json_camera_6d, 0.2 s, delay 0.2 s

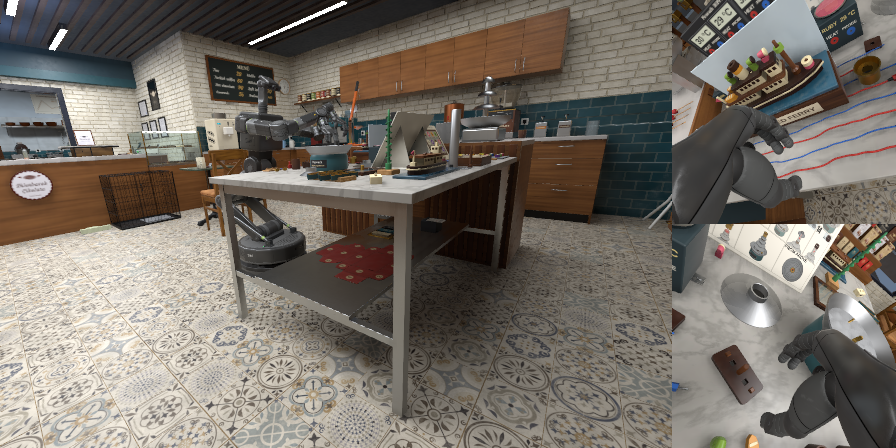R -22 -468 1764, 4 96 27, 55 20 -81, 64, tips 15 7 124, 24 86 125, 6 86 126, -10 40 66, -22 39 59. L 35 -663 2141, 4 96 27, -91 -8 40, 34, tips 15 -22 124, 24 -71 126, 6 -71 126, -10 -40 66, -22 -39 60. Base. Camera 934, -4 -96 -27
{"right": {"position": [-0.022, -0.468, 1.764], "rotation": [0.834, -0.185, 0.520, 0.550, 0.205, -0.810], "gripper": 0.064, "thumb": [0.015, 0.007, 0.124], "index": [0.024, 0.086, 0.125], "middle": [0.006, 0.086, 0.126], "ring": [-0.010, 0.040, 0.066], "little": [-0.022, 0.039, 0.059]}, "left": {"position": [0.035, -0.663, 2.141], "rotation": [-0.409, 0.267, -0.872, -0.911, -0.076, 0.404], "gripper": 0.034, "thumb": [0.015, -0.022, 0.124], "index": [0.024, -0.071, 0.126], "middle": [0.006, -0.071, 0.126], "ring": [-0.010, -0.040, 0.066], "little": [-0.022, -0.039, 0.060]}, "base": [0.000, 0.000, 0.000]}

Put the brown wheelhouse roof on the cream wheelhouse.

{"right": {"position": [0.021, -0.427, 1.776], "rotation": [0.983, -0.088, 0.163, 0.180, 0.256, -0.950], "gripper": 0.064, "thumb": [0.015, 0.007, 0.124], "index": [0.024, 0.086, 0.125], "middle": [0.006, 0.086, 0.126], "ring": [-0.010, 0.040, 0.066], "little": [-0.021, 0.039, 0.058]}, "left": {"position": [0.035, -0.663, 2.140], "rotation": [-0.410, 0.267, -0.872, -0.911, -0.076, 0.404], "gripper": 0.034, "thumb": [0.015, -0.022, 0.124], "index": [0.024, -0.071, 0.126], "middle": [0.006, -0.071, 0.126], "ring": [-0.010, -0.040, 0.066], "little": [-0.021, -0.039, 0.059]}, "base": [0.000, 0.000, 0.000]}
